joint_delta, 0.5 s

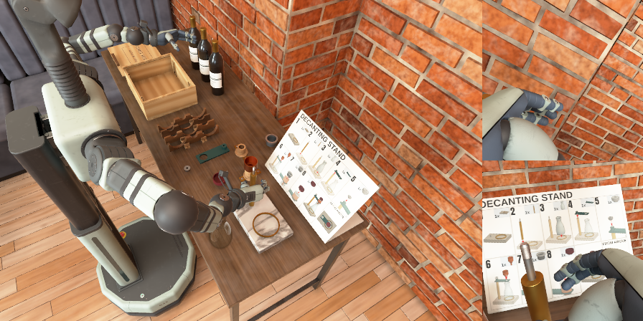R joints 146 63 -22 125 -35 20 -24, 467 -308 203, 42 68 -59, 86 -52 2, 46, tips 12 10 104, 20 69 106, 5 69 105, -9 34 55. L joints 141 103 51 130 23 5 -7, 485 270 421, 44 -88 -18, -90 -44 -2, 81, tips 13 10 103, 18 -89 104, 3 -89 105, -11 -90 102. Torso joints 824. Base. Camera 120 -833 1112, 31 54 -78, 88 -48 1

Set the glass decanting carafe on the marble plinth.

R596399358525429456559526t500486500i500513500m500513500r500500499 L500499498500498501500500 B500500500
